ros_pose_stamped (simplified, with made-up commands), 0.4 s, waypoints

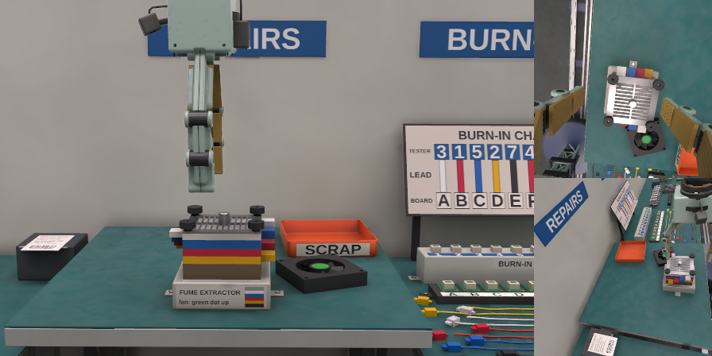R 706 -312 187, -1 -1 -100, 0 -100 1, 130. Base. Camera 613 602 334, 1 -99 -17, -100 -1 0
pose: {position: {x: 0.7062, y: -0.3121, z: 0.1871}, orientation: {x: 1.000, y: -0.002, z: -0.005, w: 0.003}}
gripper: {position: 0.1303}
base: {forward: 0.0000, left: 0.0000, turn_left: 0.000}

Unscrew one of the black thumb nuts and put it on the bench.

pose: {position: {x: 0.7326, y: -0.2880, z: 0.1796}, orientation: {x: 1.000, y: 0.001, z: 0.002, w: 0.001}}
gripper: {position: 0.0687}
base: {forward: 0.0001, left: 0.0001, turn_left: 0.000}
